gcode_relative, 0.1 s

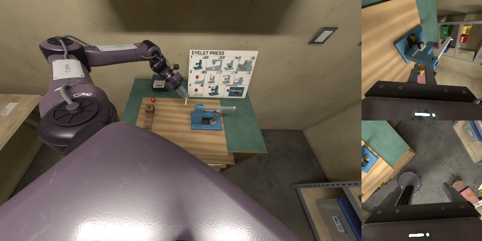R 416 -297 424, 0 0 -100, 0 -100 0, 110. L 463 310 190, 8 -79 -60, 7 -60 80, 17. Base. Head 40 59. Camera 106 45 686, 39 33 -86, 64 -77 0

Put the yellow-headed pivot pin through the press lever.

T1 G91 G1 X0.4 Y-0.3 Z-0.2
T2 G91 G1 X17.3 Y-11.3 Z-1.0 A-0.1 B5.9 C1.7 S9.6
